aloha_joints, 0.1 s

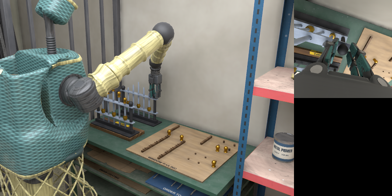R joints 119 8 42 84 -49 -56 46, 821 33 218, 0 1 -100, 8 -100 -1, 35. Torso joints 775. Base. Camera -709 -1331 915, 69 65 -33, 69 -73 0
[2.083, 0.141, 0.735, 1.470, -0.863, -0.984, 0.803, 0.31, 0.775, 0.000, 0.000, 0.000]

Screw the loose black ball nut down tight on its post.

[2.043, 0.181, 0.808, 1.468, -0.944, -1.033, 0.390, 0.31, 0.774, 0.000, 0.000, 0.000]
